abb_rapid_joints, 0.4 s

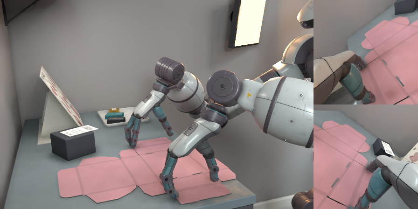R joints 92 16 -36 96 31 -106 34, 835 -39 888, -12 -2 -99, 99 10 -12, 119, tips 21 -14 152, 30 130 153, 6 132 154. L joints 103 59 -57 102 61 -85 43, 799 360 889, -13 0 -99, -98 -11 13, 95, tips 21 0 153, 30 -116 154, 6 -116 154. Torso joints 289. Base. Camera 1027 1145 1283, -18 -96 -22, -98 19 -5
T_ROB_R: MoveAbsJ [91.9,16.0,-36.4,96.1,30.9,-105.8,33.8], vmax, fine, tool0;
T_ROB_R: g_MoveTo 119.0;
T_ROB_R: Set_thumb [21.2,-13.5,151.9];
T_ROB_R: Set_index [29.9,130.2,153.3];
T_ROB_R: Set_middle [6.1,131.9,154.0];
T_ROB_L: MoveAbsJ [103.2,58.9,-56.5,101.9,60.6,-84.7,42.7], vmax, fine, tool0;
T_ROB_L: g_MoveTo 95.4;
T_ROB_L: Set_thumb [21.3,-0.1,153.1];
T_ROB_L: Set_index [29.7,-115.7,154.5];
T_ROB_L: Set_middle [6.0,-116.1,154.4];
Set_torso [289.0];
Set_base [0.0,0.0,0.0];

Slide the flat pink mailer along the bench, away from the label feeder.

T_ROB_R: MoveAbsJ [90.3,16.6,-36.0,100.0,31.7,-108.8,35.2], vmax, fine, tool0;
T_ROB_R: Set_thumb [21.4,-13.1,152.3];
T_ROB_R: Set_index [29.7,129.1,153.9];
T_ROB_R: Set_middle [6.1,127.1,155.4];
T_ROB_L: MoveAbsJ [102.6,61.5,-56.8,105.8,61.8,-84.9,44.7], vmax, fine, tool0;
T_ROB_L: g_MoveTo 95.6;
T_ROB_L: Set_thumb [21.2,-0.1,153.4];
T_ROB_L: Set_index [29.7,-115.4,154.5];
T_ROB_L: Set_middle [6.0,-116.0,154.7];
Set_base [0.0,-0.1,0.0];
